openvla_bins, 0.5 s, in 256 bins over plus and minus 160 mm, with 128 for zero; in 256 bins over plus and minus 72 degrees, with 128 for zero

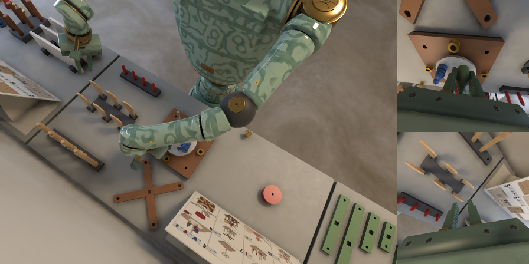R -389 -222 734, -31 47 82, -89 17 -43, 22. L -123 42 789, 25 9 96, -73 -64 25, 27. Base. Camera 832, 5 -40 -92

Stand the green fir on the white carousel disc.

128 128 128 128 128 128 51 128 125 132 128 128 128 39 128 128 128
